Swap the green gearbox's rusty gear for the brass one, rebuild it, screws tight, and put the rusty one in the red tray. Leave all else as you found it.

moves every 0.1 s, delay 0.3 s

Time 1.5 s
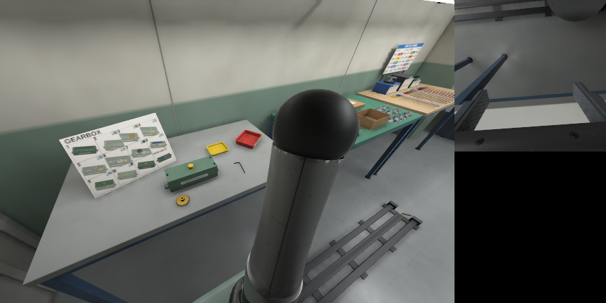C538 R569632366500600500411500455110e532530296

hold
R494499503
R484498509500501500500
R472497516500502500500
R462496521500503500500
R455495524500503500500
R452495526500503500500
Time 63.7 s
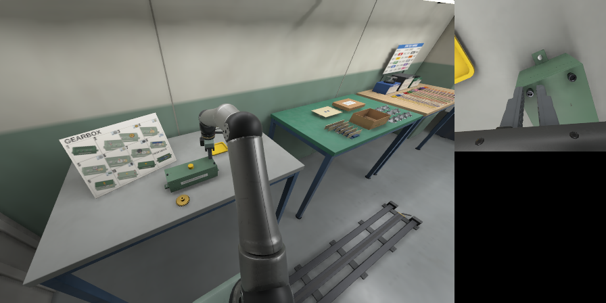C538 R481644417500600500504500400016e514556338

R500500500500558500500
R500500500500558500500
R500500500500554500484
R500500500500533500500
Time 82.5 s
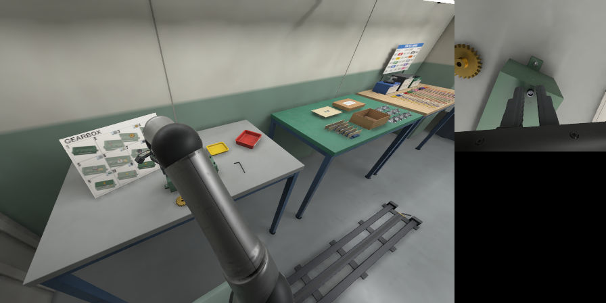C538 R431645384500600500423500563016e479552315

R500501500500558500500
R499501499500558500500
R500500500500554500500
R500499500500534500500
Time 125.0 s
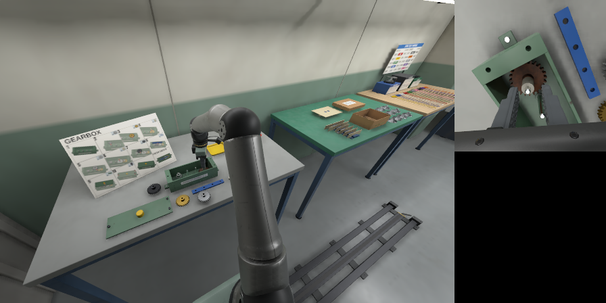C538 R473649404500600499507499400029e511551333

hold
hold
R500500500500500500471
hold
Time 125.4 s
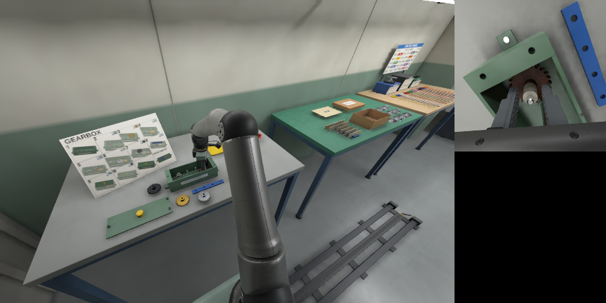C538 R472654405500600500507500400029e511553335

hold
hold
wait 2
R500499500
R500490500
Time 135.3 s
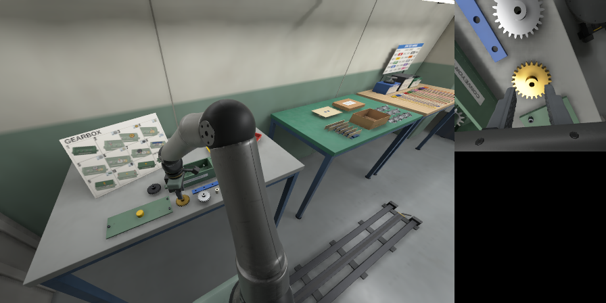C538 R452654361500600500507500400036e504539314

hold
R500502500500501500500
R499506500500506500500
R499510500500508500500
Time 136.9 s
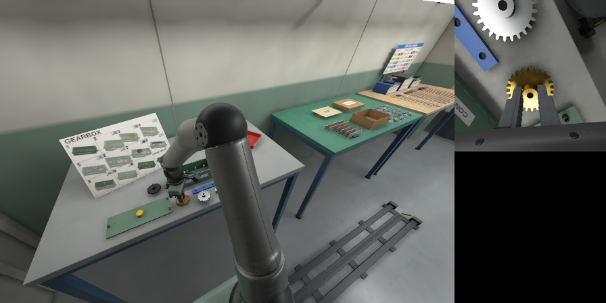C538 R452661361500600500499500400018e501542316

R510464521500499500500
R517478536
R521490546500498500500
R524497550500497500500
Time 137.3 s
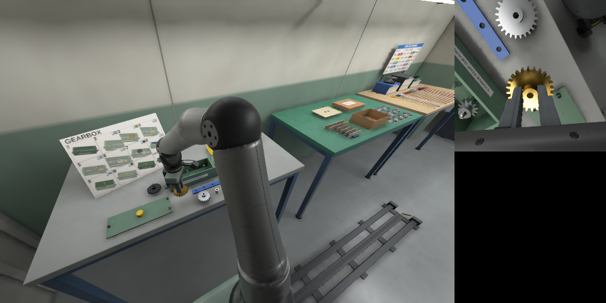C538 R453643363500600500499500400018e506537309

R525500551500497500500
R524500550
R523500548501498500500
R520503541501498500500
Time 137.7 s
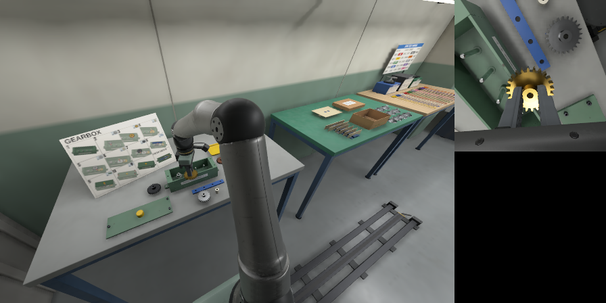C538 R462639383500600499503499400018e509540316

R513508526501498500500
R506510513
R501506505500499500500
hold
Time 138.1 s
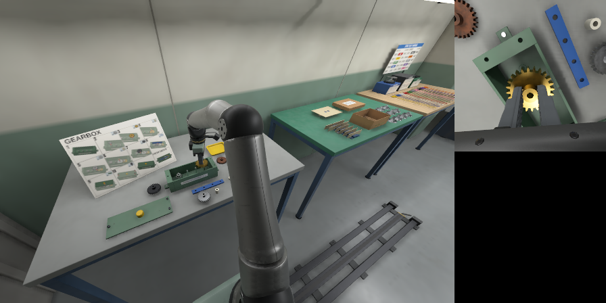C538 R472640403500600500506500400018e512547328

hold
R500499499
hold
hold
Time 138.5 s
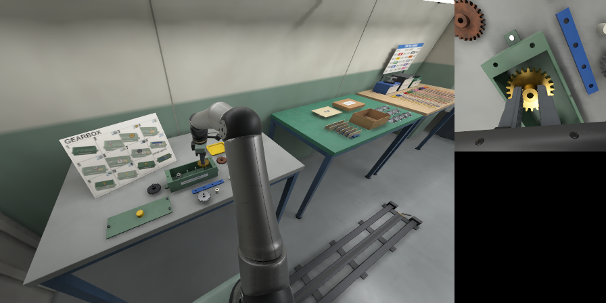C538 R472643405500600500507500400018e512550331

R500500499
R500501499
R500502500
R500504500
R500505500
R500505499
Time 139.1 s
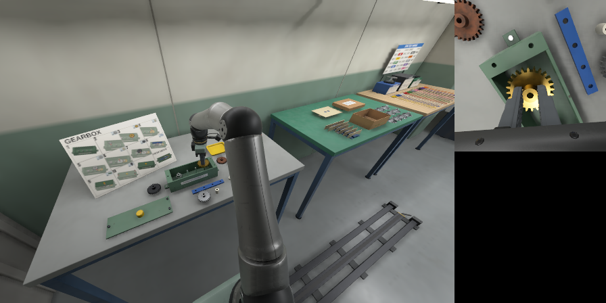C538 R472643405500600500507500400018e512550331

R500505499
R500505500
R500505500
R500505500
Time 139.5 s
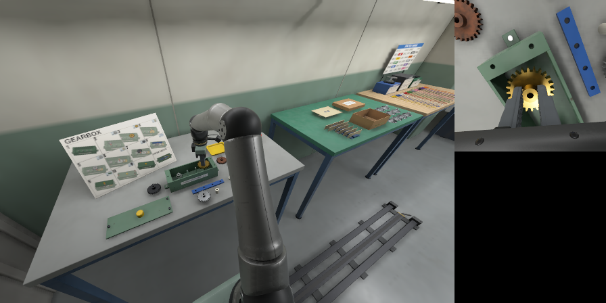C538 R472645405500600500507500400018e512550332

R500505499
R500505499
R500505500
R500505500
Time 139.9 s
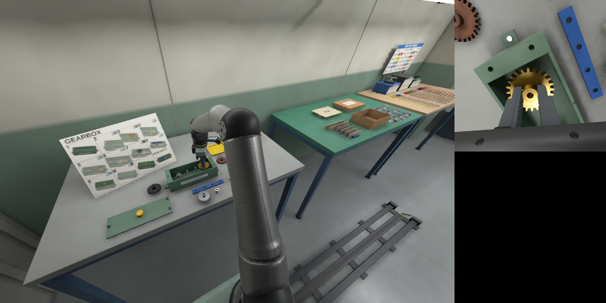C538 R472648405500600500507500400018e511551333

R500504500
R500504500
R500505500
R500505500
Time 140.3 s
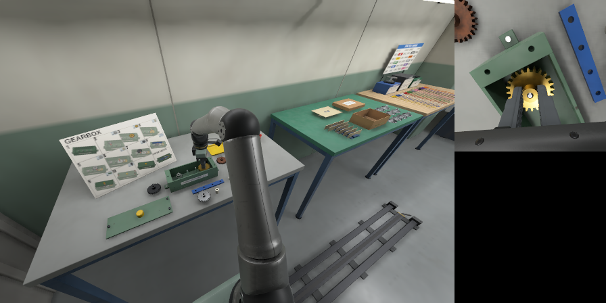C538 R472651405500600500507500400018e511552333

R500505499
R500505499
R500505500
R500505500
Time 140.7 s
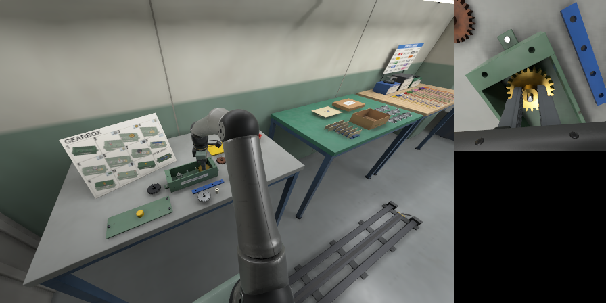C538 R472653405500600500507500400018e511553334

R500505500
R500504499
R500504500
R500505500
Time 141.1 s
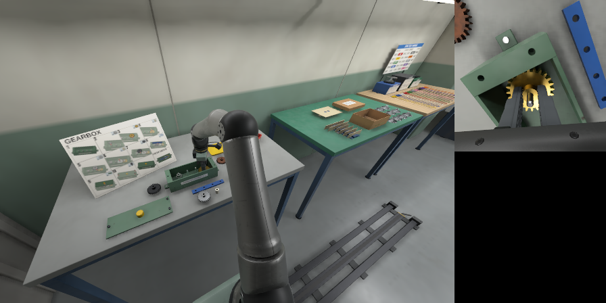C538 R472656405500600500507500400018e511554335

R500505500
hold
hold
R500501500500500500514
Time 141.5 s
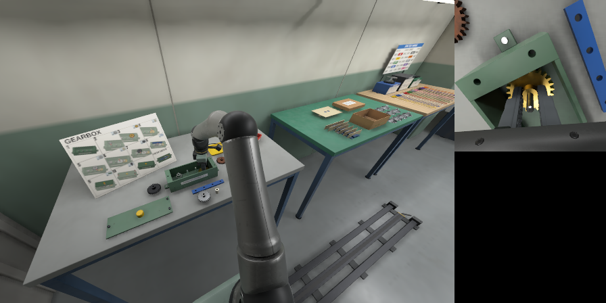C538 R472658405500600500507500400018e510554336

hold
hold
hold
R500498500
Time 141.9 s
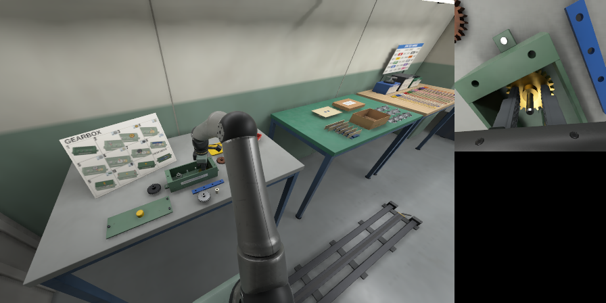C538 R472659405500600500507500400032e510555336

R500488500
R501476499
R504464494
R507460487
R516475472
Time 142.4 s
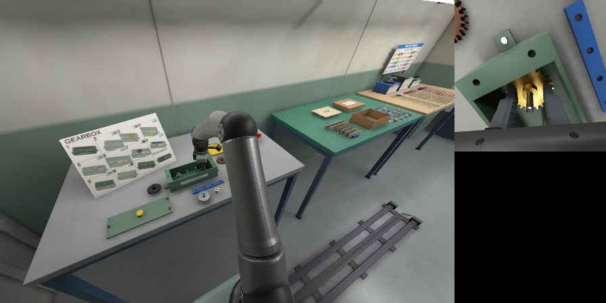C538 R472657405500600500507500400032e511554335

R525493459
R529501453
R528505453
R525514460
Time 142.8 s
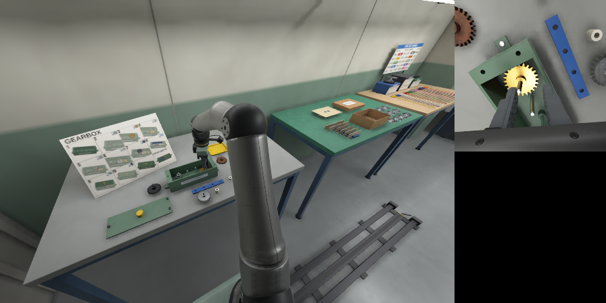C538 R476643398500600500507500400032e514545326

R520523469
R511526482
R504522493
R501513498
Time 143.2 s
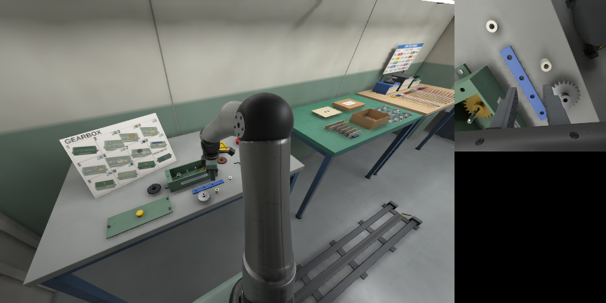C538 R488646379500600501507501400032e520535311

hold
hold
hold
R500509501
